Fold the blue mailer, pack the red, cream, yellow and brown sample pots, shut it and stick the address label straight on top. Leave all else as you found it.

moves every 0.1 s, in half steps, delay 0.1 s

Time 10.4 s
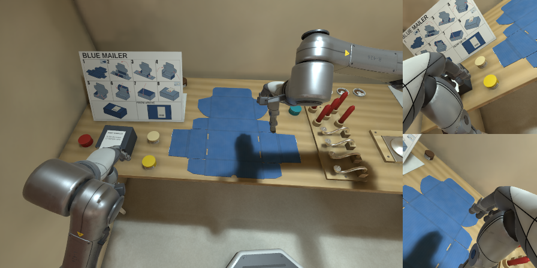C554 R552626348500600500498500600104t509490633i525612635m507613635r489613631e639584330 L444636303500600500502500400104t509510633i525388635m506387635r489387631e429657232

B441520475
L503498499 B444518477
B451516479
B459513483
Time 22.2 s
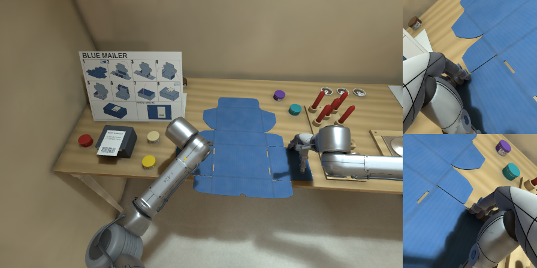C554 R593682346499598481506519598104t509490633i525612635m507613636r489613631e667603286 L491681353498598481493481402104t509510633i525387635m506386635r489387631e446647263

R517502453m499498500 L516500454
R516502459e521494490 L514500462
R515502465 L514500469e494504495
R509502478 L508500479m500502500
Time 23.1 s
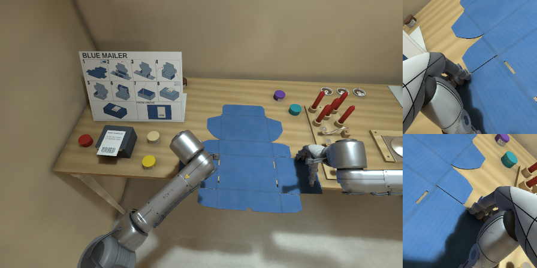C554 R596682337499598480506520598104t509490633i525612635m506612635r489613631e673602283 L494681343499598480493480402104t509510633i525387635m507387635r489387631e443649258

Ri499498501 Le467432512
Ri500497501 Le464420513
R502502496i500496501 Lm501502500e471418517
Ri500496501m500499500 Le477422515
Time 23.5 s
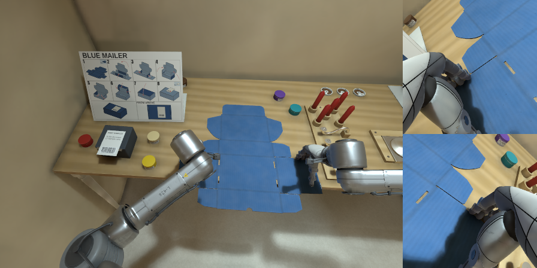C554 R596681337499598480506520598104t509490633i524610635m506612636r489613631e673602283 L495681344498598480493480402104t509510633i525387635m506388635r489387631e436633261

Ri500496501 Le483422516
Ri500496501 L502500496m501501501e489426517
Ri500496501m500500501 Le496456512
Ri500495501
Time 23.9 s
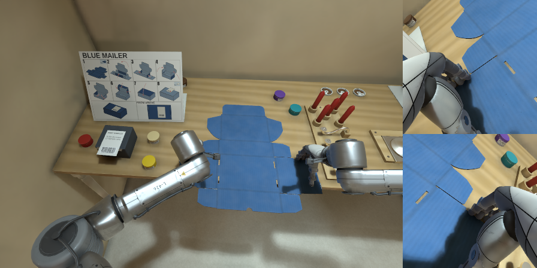C554 R596682337499598480506520598104t509490633i524609636m506612635r489613631e673602283 L495681344498598480493480402104t509510633i525387635m506387635r489387631e433619263

Rm500501500
Ri500496501
hold
R501494498i500497501 L500492500498500499500t501496501i500502501m500501501r500502500
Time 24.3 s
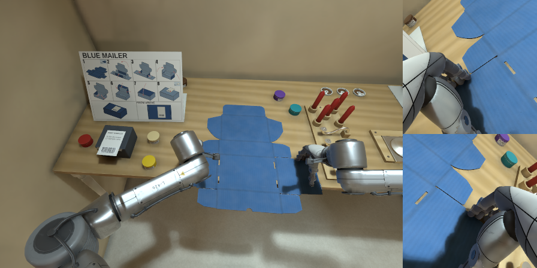C554 R596681337499598480506520598103t509490633i524605637m506612635r489613631e673602283 L495681343499598480493480402104t509510633i525387635m507387635r489387631e432618263

R497462501i500497501 L500462509497498496500t501493501i500506501m500501500r500506500
R483434498501496503500 L502432523499494488500t502490501i500508501m500500499r500509500
R447442480509488504500i500507498 L500436540500488473500t502490500i500508499m500499499r500510500
R412468462516482508500i500509498 L494460553501484458500t502491500m500499500r500510500
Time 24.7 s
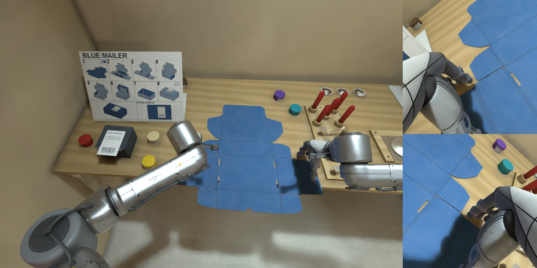C554 R591672336498598482502518598102t509490633i524604637m506613635r489613631e672597284 L495671349510597480496480402090t510499634i525398638m507388635r489396631e432615264

R393488455518478509500i500508498e454520524 L491480558502480452500t502491500r500510500
R387496452518478509500i500504499e444526526 L491488558503478450500t501496500i500503499r500505500
R387498452520478510500e441536524 L494490557505478451500t501497500i500505500r500505500
R392502452519478512500e440542521 L494492555505478451500t500498500i500506500
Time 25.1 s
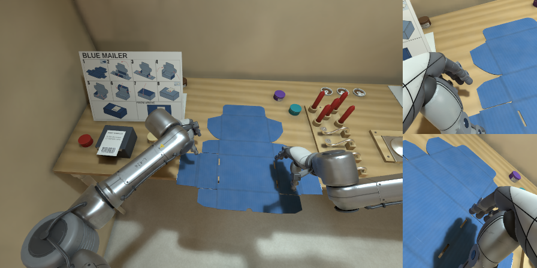C554 R566670327494600496485503599104t509490633i524612635m506613635r489613631e661602289 L495668362547587485503481402081t512492634i525403635m507387635r489405631e433618263

R400512454517478511500e442544518 L494494555503478450500t500501500i500501500r500496500
R415524460515482510500e445548512 L494496555503478450500t500492499i500504500m500504500
R450544475508490506500 L495496558502478452500t500501500i500502500m500502500r500501500
R483558489507496504500 L501498561501480453500t500500499m500504500
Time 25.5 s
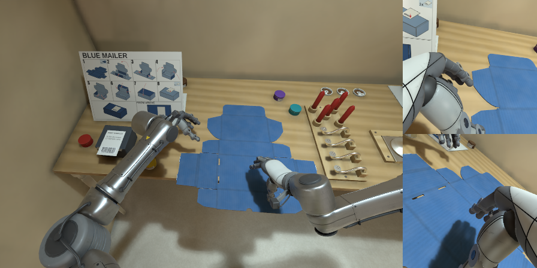C554 R548677320488599505473492596104t509490633i524612635m506613635r489613631e650612292 L494666377580560496512478403074t512489634i525407635m507390635r489404631e437627265

R502554492519498507500 L511502568497484462500t500503500m500506500
R507540490533500510500 L517504573491490473500m500509500
R509528487543500513500e513576475 L525506571488496485500m500511500
R507520486545500514500e511570474 L528508561486502493500m500511500
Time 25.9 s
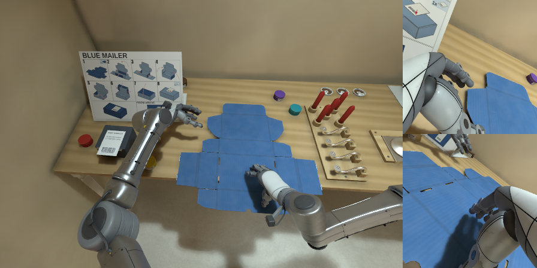C554 R549685319482595526474470592104t509490633i524612635m506613635r489613631e651627288 L498666391590544498512470405071t512491634i525407635m507399635r489407631e452631278

R504512491527500509500 L520504532491502500500t500494500i500504500m500501500
R502504496509500504500 Lt501483499i500509500m500501500
Lt500501500i501500500m500503500
L500498496i500496500m500505500
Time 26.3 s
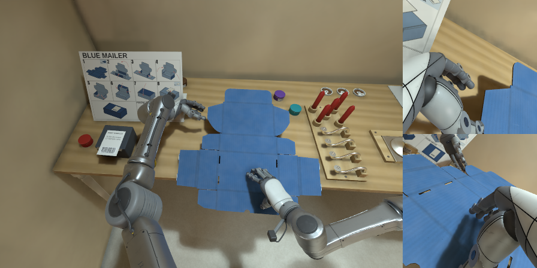C554 R548686318478590537475458587104t509490633i524612635m506613635r489613631e652633286 L500667395590544495511466407059t513484634i525411635m507405635r489407631e460629284

Lm500504500
Li500498500
R504500500 L504496497
R504500500 L504496496
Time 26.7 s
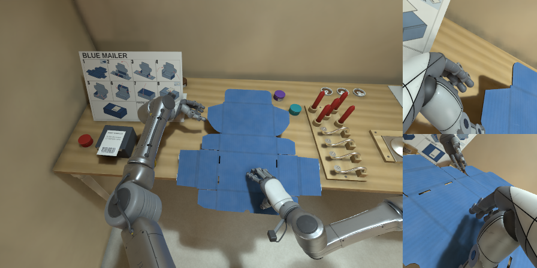C554 R549686318478590537475458587104t509490633i524612635m506613635r489613631e652633286 L500667395590544495512466407066t512490634i525408635m507408635r489407631e460629285

Rt500501500
hold
hold
L508498497498500499500
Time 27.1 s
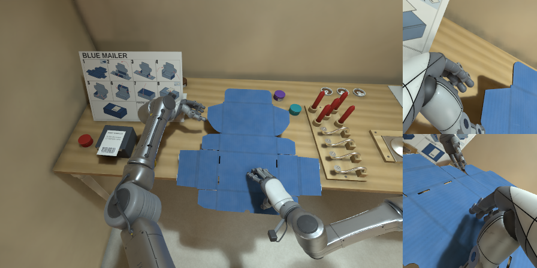C554 R549686319478590537475458587104t509489633i524612635m506613635r489613631e653633285 L500667395590544495512466407066t512490634i525408635m507408635r489407631e460629284

L532496498489504499500
L555496498482508500500
L563494496483508498500
Rt500502500 L555494492487504498500
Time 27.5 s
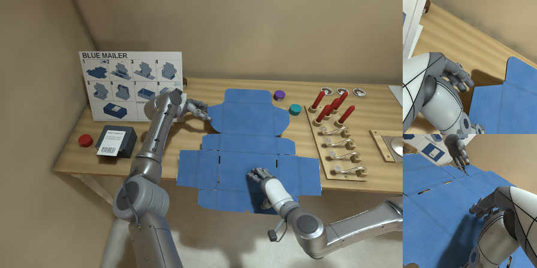C554 R549686319478590537475458587104t509490633i524612635m506613635r489613631e653633285 L511667395590541486507456411066t512490634i525408635m507408635r489407631e466627289

L548494489491504500500
R499498497498500499500t500502500 L541494489493502501500
R492500494487508498500t500503501 L528496494
R484500492474518498500t500503501 L512498495
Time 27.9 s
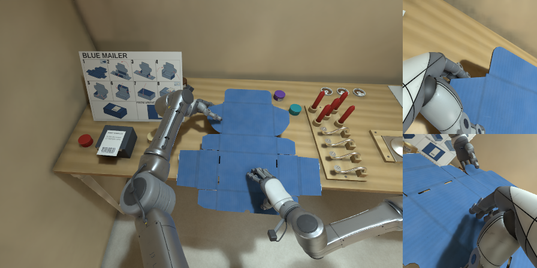C554 R548687318480593531479465591104t509491633i524612635m506613635r489613631e651633286 L518666394590541484506452413066t512490634i525408635m507408635r489407631e468627290

R482492495464522495500t500503501e460482518 L503498495500502500500
R487486503456520494500e462466521 Le509490509
R489486508452520494500t500499500e468464520 L502496496500500500500
R491488509454520495500t500497500m500497501e470468516 Li500501500
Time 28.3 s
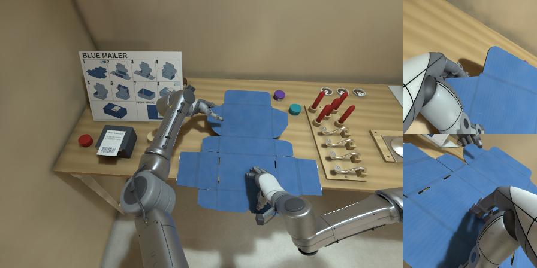C554 R545684318486599507491492599104t509493633i524612635m507615634r489613631e643627290 L518666393590541483505452413067t512490634i525407635m507408635r489407631e468626290

R495504506462514499500m500496501
R498520504474508503500t500498500m499495502
R500524500484504501500 Li500502500
R502526496m499494504
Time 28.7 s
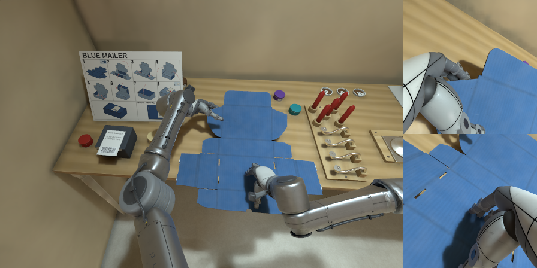C554 R544683319487599492499508600104t509490633i524612635m507615633r489613631e640625291 L518666393590541483506452413067t512490634i525407635m507408635r489407631e468626290

hold
Rm499494504
Rm499494505 L502494496502502501500t500498500i500501500m500502500r500502500
L496468480512516511500t501495500m500505500r500505500
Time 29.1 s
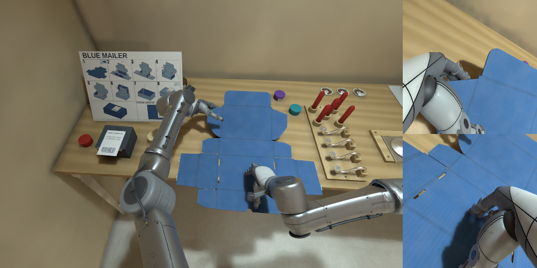C554 R544683319487599494499506600104t509490633i524612635m507614634r489613631e640625291 L518665392589542482504453412066t512490634i524406635m507409635r489408631e468626290

Rm498494505 L492442462523532521500t501495500m500505500r500505500
L489434450527538522500t501495500i500501500m500505500r500505500
L488438445527540522500t501496500m500505500r500505500
L488444440528542521500t501496500m500501500r500504500
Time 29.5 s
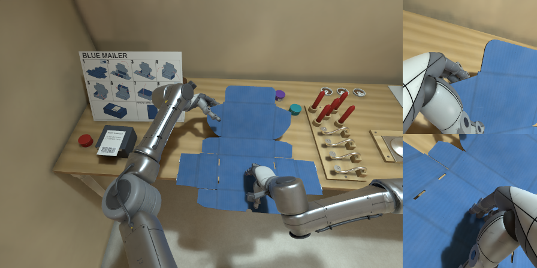C554 R544683319487599494499506600104t509490633i524612635m507614635r489613631e640625291 L514652381573562470485471405058t513484634i525405635m507413636r489415631e458621286

Rm499493503 L489450438527542518500t500497500i500504500m500501499r500501500
L488458436525542517500t500488499i500509501m500504499
L488464431526544515500t501477496i499516500m500508498
L488472427526544515500t502474493i499518499m500509498
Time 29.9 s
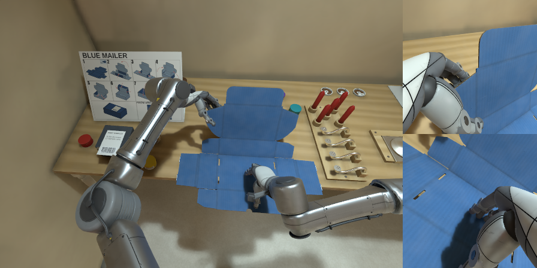C554 R544683319487599494499506600104t509490633i524612635m507613635r489613631e640625291 L511645368555576465462486409041t515472633i525411636m507417635r489415631e448617280

L486482426527544513500t500487496i499511499m500505499e459488466
Rm498493503 L487494428527544513500t497519504i501500500m500497502r500502500
L489510438525544513500m500495502
L494542472518542509500i501497500
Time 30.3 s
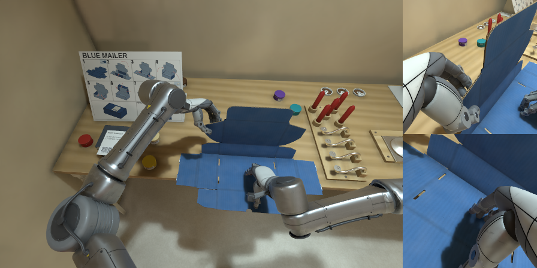C554 R544683319487599494499506600104t509490633i524612635m507614635r489613631e640625291 L507644353535588468435498424041t514475634i525417635m507418635r489416631e439616272

L497572510513536506500i501499500m500499500
L504586529508528506500
Rm498492504 L504586529504518504500
L498582517500506500500i500502500
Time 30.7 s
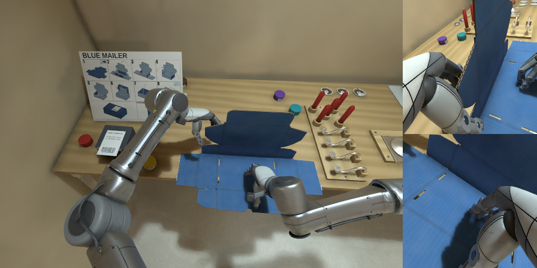C554 R544683319487599494499506600104t509490633i524612635m506613635r489613631e640625291 L507663358525591468420501440049t513481635i525415635m507417635r489417631e447624277

L490576502495496497500
L470560489490478493500
L454544481488462487500i500503500e455522448
L458526463495458488500
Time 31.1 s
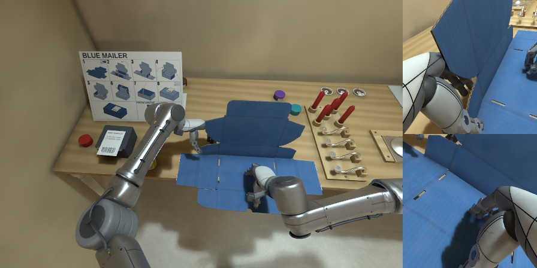C554 R544683319487599494499506600104t509490633i524612635m506613636r489613631e640625291 L500675355537587468433501426049t513481635i525415635m507417635r489417631e444630271

Rm499492503 L480510447506460496500i499504500
L513498444521466504500i499505500
L539492450531470509500
L558492464537472512500
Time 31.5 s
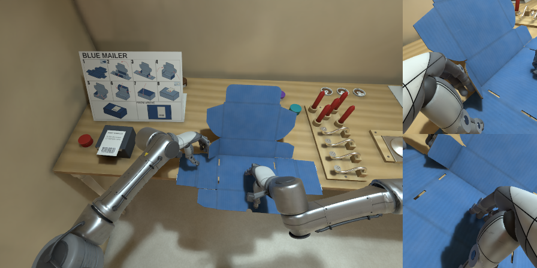C554 R544683319487599494499506600104t509490633i524612635m507614635r489613631e640625291 L503675345537593493453513413047t513481635i524419636m507417635r489417631e429630253

L571494480539474511500e505566460
L575500493538474505500i501500500
L568504503532474503500i501499500
L542502505520482501500
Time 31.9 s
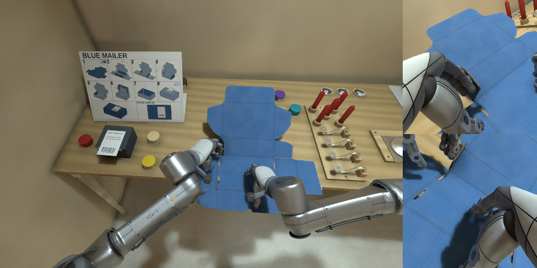C554 R544683319487599494499506600104t509490633i524612635m507613635r489613631e640625291 L516675345531593520466531411047t513481635i525420635m507417635r489417631e435649246

Rm498491502 Li500498500
L504500500i500498500
L503500499501500498500i500498500
Li500498500
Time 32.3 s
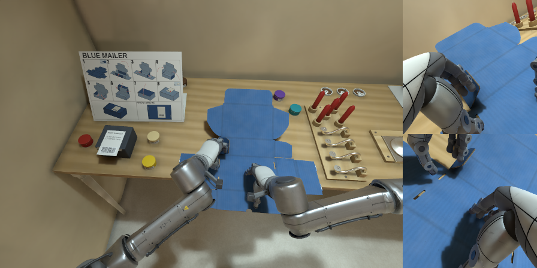C554 R544683319487599494499506600104t509490633i524612635m506613634r489613631e640625291 L517675346531592525469534411047t513481635i525418635m507417635r489417631e437653245

R504524493t501504500i500499500m499492502r500498500 L499498497
R505510494484498501500t501506501i500495501m500492502r500495500 L478492478i501498500
R505496498481496502500i500495500m500493501r500495500 L458484450503500499500
R507486508473492500500t500506501i500497501m499494501 L467478419511498492500
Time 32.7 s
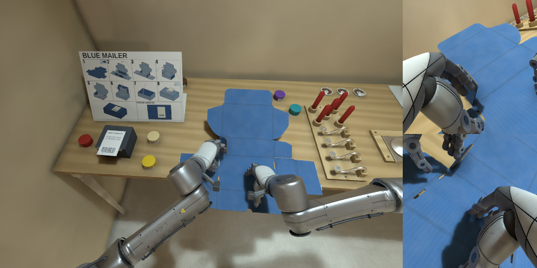C554 R544682319487598487497513599098t510495634i524607636m507611634r489608631e641624291 L511673339532591527470536412048t513481635i526416635m507417635r489417631e432650239

R509482518467486499500t500511501i500496501m499492501 L492476395520498488500
R510480525465484498500t500499500i501500500m499497501r500499500 L515480386523498485500i499501500
R510480530463488497500 L528492386523498485500
R508482529462494499500 L539512396520498488500
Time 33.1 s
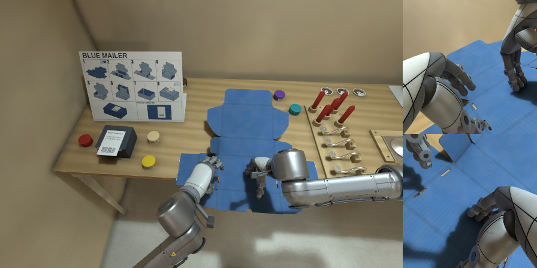C554 R546678323492593464489535593093t510498634i525606636m506606636r489607631e640617293 L514669318539583540476552418048t513481635i525417635m507417635r489417631e433662212

R505484525463498497500 L549532408516498490500
R504490520464502495500 L550548427512498490500
R502492519466506496500 L546558445510500494500
R501498516468508497500 L533560479506500496500
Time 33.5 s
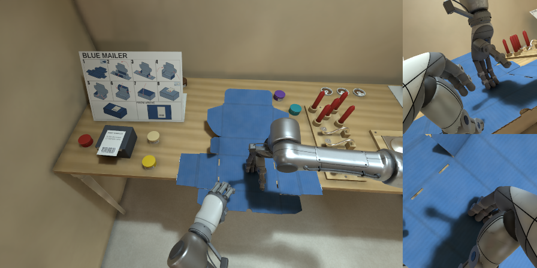C554 R547675328493579440490560580095t510496634i525607636m506606636r489607631e632614295 L524678303544576549480561423048t513481635i525417635m507417635r489417631e449678189

R502506514473506495500 L520552514
R502516510486504497500 L509530540
R502528501m500502500e484508501 L505508547
R503530495i499504499r500504500e494510499 L504498531
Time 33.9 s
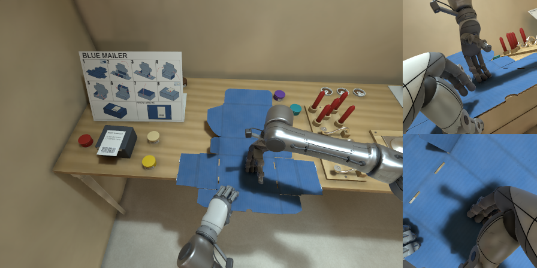C554 R546676330491572431494568573089t510496634i525601637m506601636r489602632e626613295 L526685309544575550481562424049t513483635i525417635m507417635r489417631e454682193

Ri500507498m501508499r500507499 Lt500499499
Ri499509498m501510499r500510499 Lt501495499
Ri499511498m501512499r500511499
Ri499513498m501513499r499513498 L500494504497500501500t501494500
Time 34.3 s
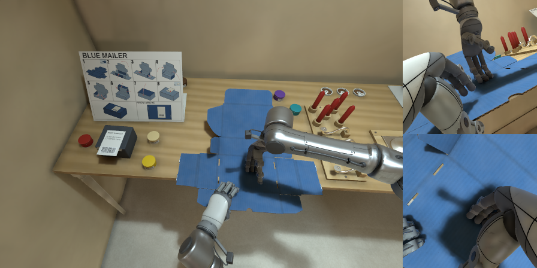C554 R546676330491574433494567574088t510495634i525600636m506600635r489600632e626613295 L527685310544575550481562424051t513484634i525417635m507417635r489417631e454682194

Ri499514497m501514499r499514498 L503464513485500504500t501494500
R504524491i499515497m501515499r500515498 L504436524470502507500
Ri499515496m501515499r500515498 L507430544462502510500t501492500
Ri499516496m501515499r500516497 L508438560461500512500t501491500
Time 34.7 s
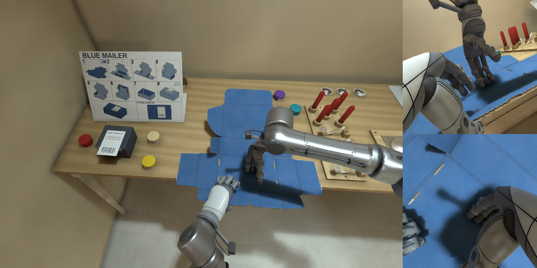C554 R546676330491574433494567574090t510495634i525601637m506602635r489602632e626613295 L527676314541584535479546414051t513484634i525417635m507417635r489417631e445674215

Ri499517495m501516499r500517497 L508456569466500510500e468424652
R504526491496500500500i499518495m501517499r500518496 L507472566476500508500t502491500
R505532485515500501500i499519495r500519496 L503482542487500504500t502489499
R507540477537500503500i499519494m501518498r500519496 L501490516t502488499
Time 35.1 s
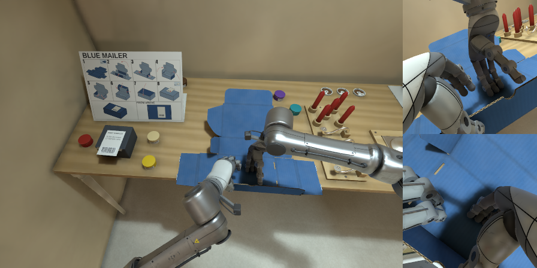C554 R546676329492581442495558581099t509490633i524604636m506605635r489605631e629613295 L528670326537591518477528407052t513486635i525417635m507417635r489417631e441663238

R509546469546498506500i500519494m501518498r500519496 Lt502487499
R507548468544498506500t501507501 L497498501t502489499
R505542476521498506500t501506501i500505498m501514499 L472502488502500501500
R503534486t501505501i500490504m500513500r498511497 L444506474504502500500t501495499
